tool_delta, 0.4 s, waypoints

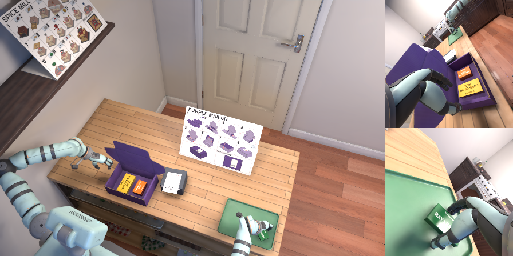R 284 1538 564, 0 100 0, 94 0 33, 68, tips 13 -2 105, 17 80 105, 4 79 105. L -484 1368 828, 0 100 0, -100 0 -8, 40, tips 12 -13 104, 18 -65 105, 4 -66 105. Base. Camera 2446, -2 79 62, 100 3 0

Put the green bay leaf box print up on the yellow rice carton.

R500500500500500500489t499507499i500492500m500491500 L500500500500500500501t500500500i500500499m500500500 B500500500
